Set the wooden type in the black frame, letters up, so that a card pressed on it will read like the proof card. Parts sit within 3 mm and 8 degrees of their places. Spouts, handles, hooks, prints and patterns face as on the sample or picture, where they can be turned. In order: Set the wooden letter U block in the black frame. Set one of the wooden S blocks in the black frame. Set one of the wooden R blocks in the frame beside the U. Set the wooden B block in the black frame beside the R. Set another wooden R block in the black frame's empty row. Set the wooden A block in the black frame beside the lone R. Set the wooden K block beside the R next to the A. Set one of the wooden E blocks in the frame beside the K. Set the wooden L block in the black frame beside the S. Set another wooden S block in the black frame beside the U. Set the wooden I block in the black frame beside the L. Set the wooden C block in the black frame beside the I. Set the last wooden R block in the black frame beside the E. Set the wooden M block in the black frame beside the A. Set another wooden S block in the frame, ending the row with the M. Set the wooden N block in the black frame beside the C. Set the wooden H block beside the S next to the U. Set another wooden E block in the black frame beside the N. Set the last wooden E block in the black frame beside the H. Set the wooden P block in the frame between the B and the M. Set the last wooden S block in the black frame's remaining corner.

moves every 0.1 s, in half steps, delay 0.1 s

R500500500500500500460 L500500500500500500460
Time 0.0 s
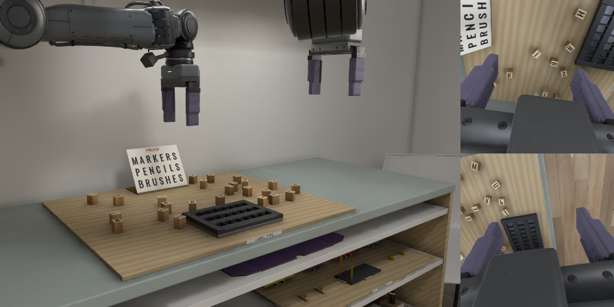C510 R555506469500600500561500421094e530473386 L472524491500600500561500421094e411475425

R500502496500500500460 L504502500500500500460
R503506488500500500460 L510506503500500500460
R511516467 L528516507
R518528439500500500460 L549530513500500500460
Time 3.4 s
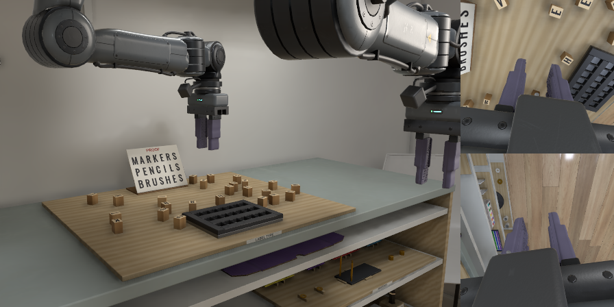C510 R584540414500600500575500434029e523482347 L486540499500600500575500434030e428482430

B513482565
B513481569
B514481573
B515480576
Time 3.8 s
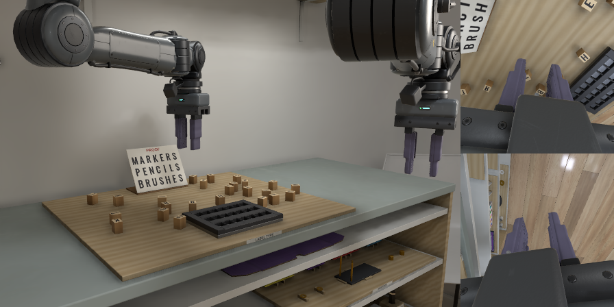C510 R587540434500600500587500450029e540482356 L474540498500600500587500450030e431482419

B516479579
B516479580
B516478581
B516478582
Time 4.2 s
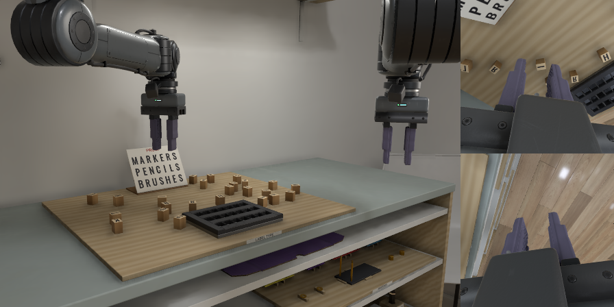C510 R585540458500600500596500473029e558482372 L460540494500600500596500473030e437482407

B516478583
B517478583
B517478582
B516479580
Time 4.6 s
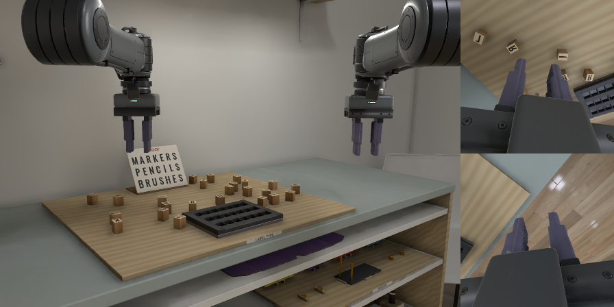C510 R576540483500600500600500498029e572482393 L446540486500600500600500498030e447482396

B515480578
B515480576
B514480573
B513481569
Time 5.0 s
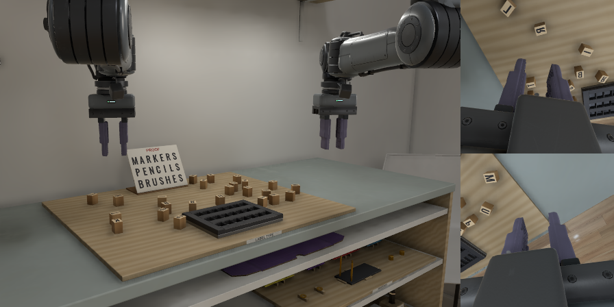C510 R562540504500600500597500522029e580482415 L436540475500600500597500522030e458482388

B513483565
B512484561
B511485557
B510486551
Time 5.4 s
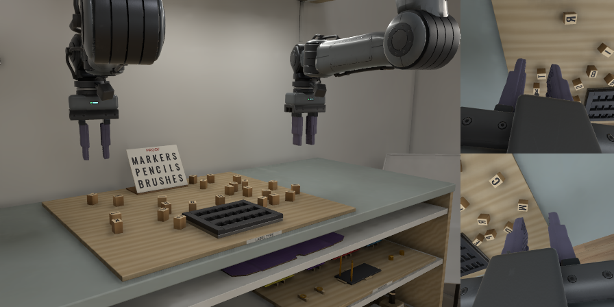C510 R547540518500600500591500542029e583482435 L429540464500600500591500542030e468482383

B509487545
B507489540
B506491534
B505493527
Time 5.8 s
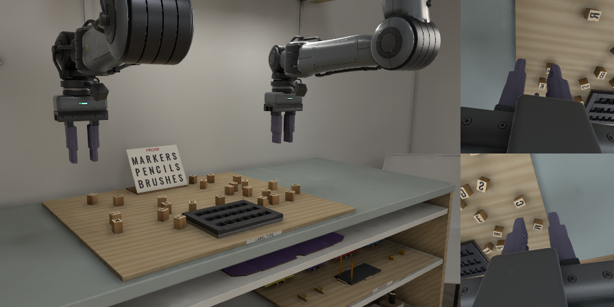C510 R535540527500600500584500554029e582482449 L426540456500600500584500554030e476482381

B504494520
B503496514
B501498508
hold
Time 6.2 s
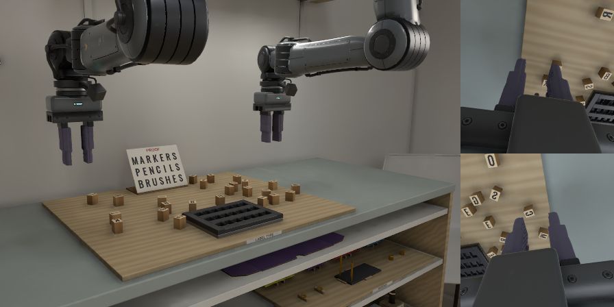C510 R529540530500600500580500560029e581482456 L425540452500600500580500560030e480482381

hold
hold
hold
hold
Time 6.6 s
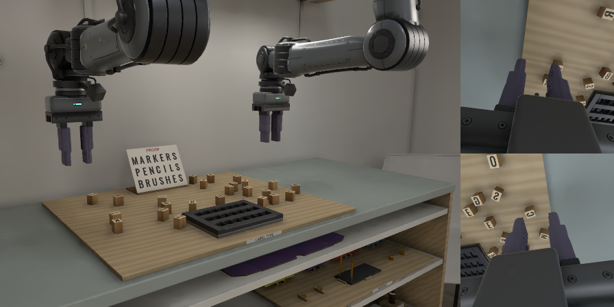C510 R529540530500600500580500560029e581482456 L425540452500600500580500560030e480482381

hold
hold
Re495500494
hold
hold
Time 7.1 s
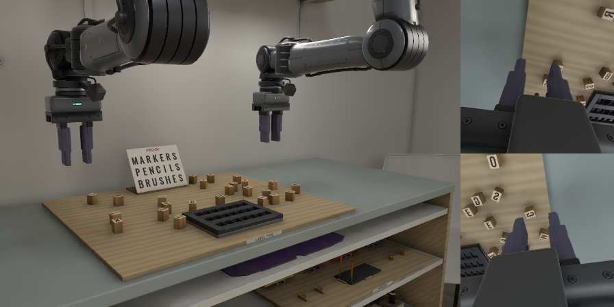C510 R529540530500600500580500560029e581482456 L425540452500600500580500560030e480482381

R501506494500506500500e497498490 L508506501500498500500
R504514482500514500500 L518514502500494500500
R512526459500534500500 L542526504500486500500
R515534439500552500500 L566534508500478500500
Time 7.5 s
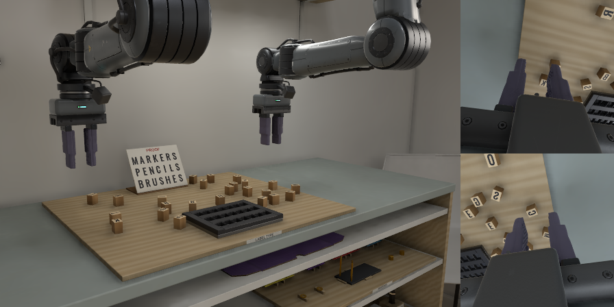C510 R529542527500600500585500553029e581481454 L428542452500600500578500563030e481482380

R519542423500564500500 L581540511500474500500
R519546417500570500500 L587546511500470500500
R519546415500574500500 L589546512500470500500
R519546415500574500500 L589546512500470500500
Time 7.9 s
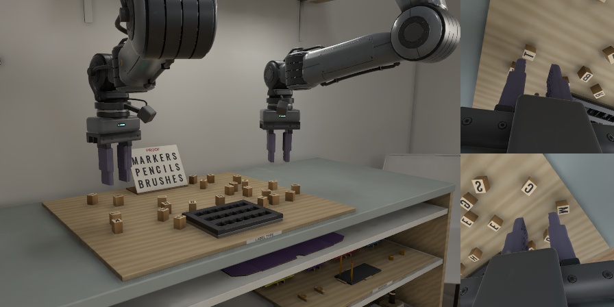C510 R533552510500600500600500506029e590478445 L446552454500600500563500578030e483481376

R517542421500568500500e515478447 L583542511500472500500
R516536431500558500500 L573536510502476500500
R510526455500540500500 L549526508502484500500
R504518474500520500500 L526516504500492500500
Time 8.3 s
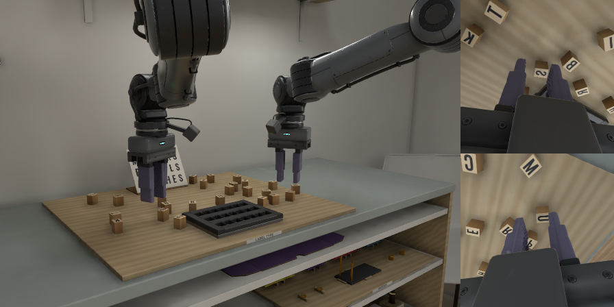C510 R537560494500600500591500459029e593473433 L463561457500600500546500589030e488480376

R501508492500508500500 L508508503
hold
hold
hold
R500510500
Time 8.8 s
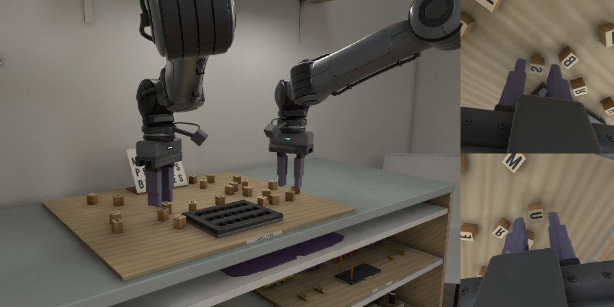C510 R537562492500600500588500453029e591472430 L465562457500600500544500590030e489480377

R498520500
R498524500
R498522500
R500516500
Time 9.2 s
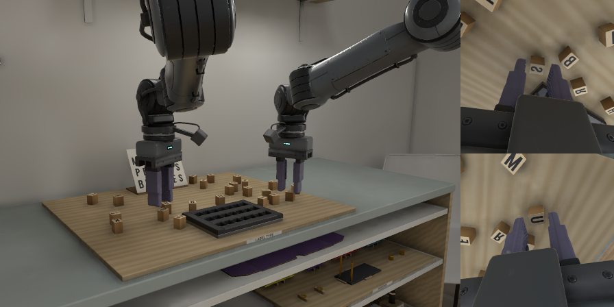C510 R537566492500600500588500453029e589473430 L465562457500600500544500590030e489480377

R500508500500500500483
hold
hold
hold
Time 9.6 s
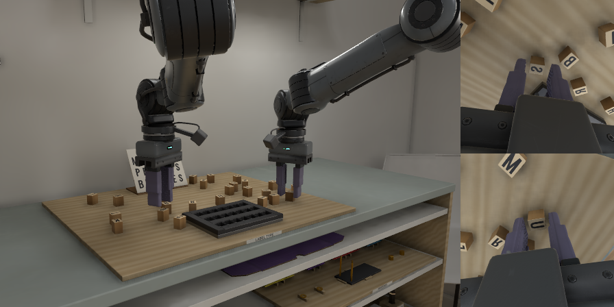C510 R537568492500600500588500453029e588473430 L465562457500600500544500590030e489480377

hold
R500502498
R500500498
R500488498
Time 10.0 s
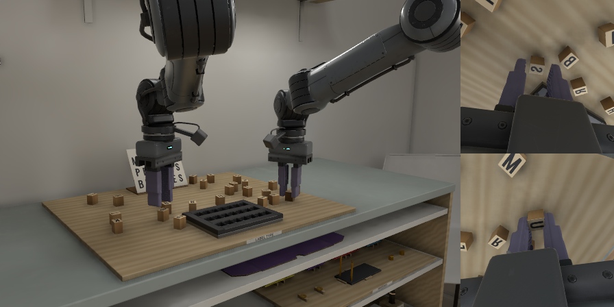C510 R537568492500600500588500453019e588473430 L465562457500600500544500590030e489480377

R500472500500498500490
R498458498500492500500
R495454492500482500500
R486466477500456500500
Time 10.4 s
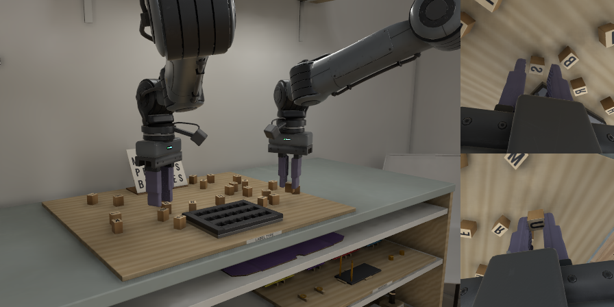C510 R537561491500600500590500457019e592473430 L465562457500600500544500590030e489480377

R479482464500428500500
R474492456500410500500
R468498451500402502500
R468500449498400502500
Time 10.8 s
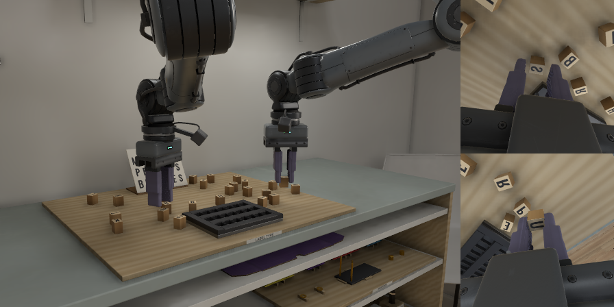C510 R532557483500600501599500513019e604472440 L465562457500600500544500590030e489480377

R468500449498400500500
R468500451500400500500
R466500449500400500500
R466500447498400500500
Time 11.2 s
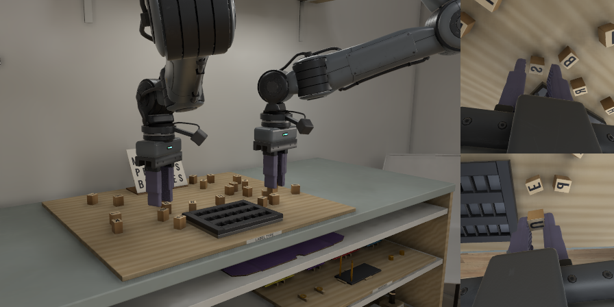C510 R525557472500600501562499578019e610473456 L465562457500600500544500590030e489480377

R466500449498400500500
R468500449498400500500
R468502451498402500500
R470502453498408500500
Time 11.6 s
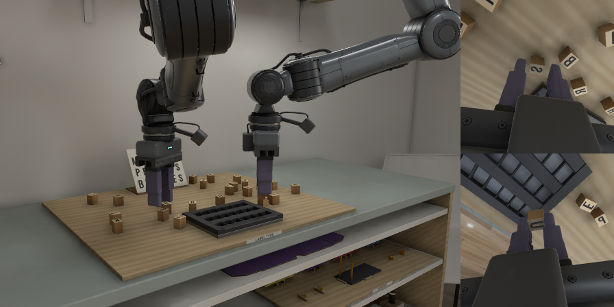C510 R518557460500600500490500599019e605476470 L465562457500600500544500590030e489480377

R473504460500418500500
R482502472500446500500
R491502485498472500500
R497502492498488500500 L502500500
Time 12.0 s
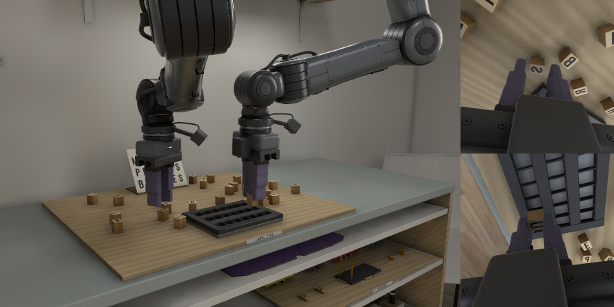C510 R513558453500600501442500581019e597478476 L465562457500600500544500590030e489480377

hold
hold
hold
R500512500 L500510500
R500526502500502502500 L500520500
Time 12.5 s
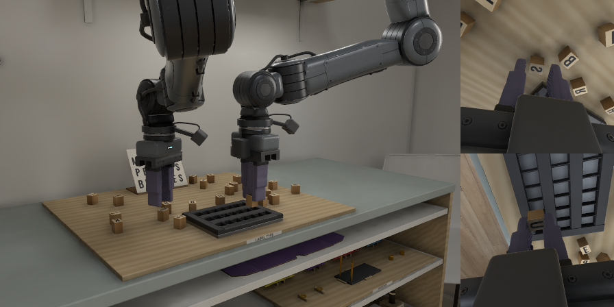C510 R513558452501600500439500579019e597479475 L465562457500600500544500590030e489480377

R500532502 L500522500500498498500
R500530500 L500520500
R498522500 L500516500
R498512500500500500510 L500510500500500502483
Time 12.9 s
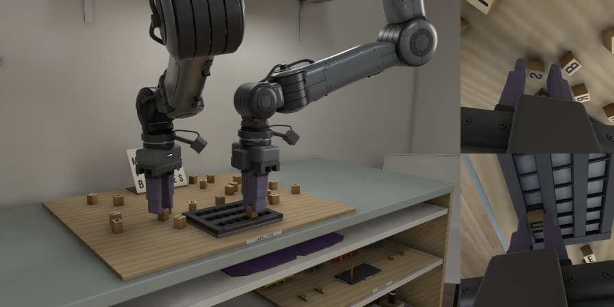C510 R513564452500600500440500580019e595479477 L465567457501600500544500590030e492480379

R500506500
L498500500
hold
hold
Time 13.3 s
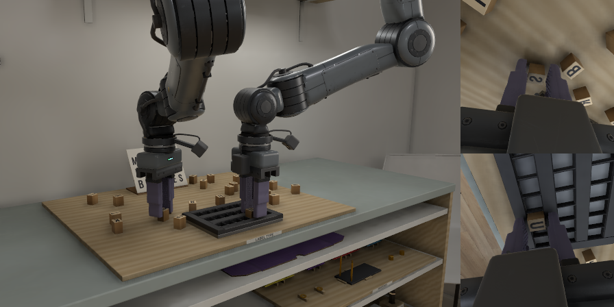C510 R513566452500600500440500580029e594479477 L465568457500600500544500590020e492480380

hold
hold
L500500500500500500490e496502496
Le487502491
R500498500 L500498500e483502489
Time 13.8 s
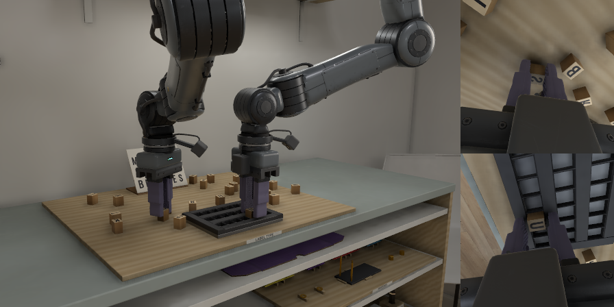C510 R513566452500600500440500580029e594479477 L465568457500600500544500590019e492480379

R500492500 L500488502e487500487
R500484502 L500474500e489500485
R503474506500508500500 L500460496500496498500e488498481
R509470517500518500500 L503454492500490500500
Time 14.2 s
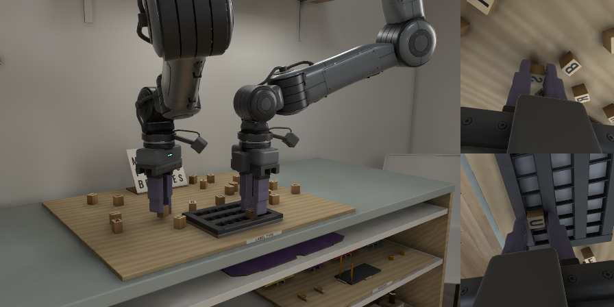C510 R513564452500600500440500580029e595479477 L465565457500600500544500590019e488480377

R520476544500546500500 L508466483500476500500
R532486571500576500500 L512480473500462500500
R539494586500594500500 L523492468500450500500
R533500589500604500500 L527498468500444500500
